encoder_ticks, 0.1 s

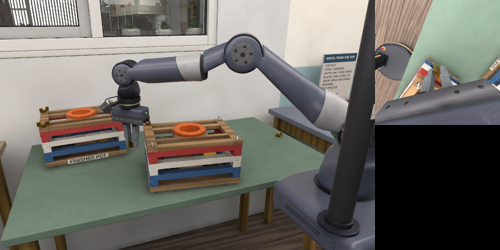R joints -58 63 33 -1 84 103, 403 543 180, 1 -1 -100, 71 71 0, 17. Torso joints 499. Base. Camera -453 674 549, 88 -33 -34, -35 -94 0
1388,2760,2426,2039,3005,3220,17,499,0,0,2048

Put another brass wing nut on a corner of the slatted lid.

1392,2711,2482,2041,2998,3000,13,499,0,0,2048
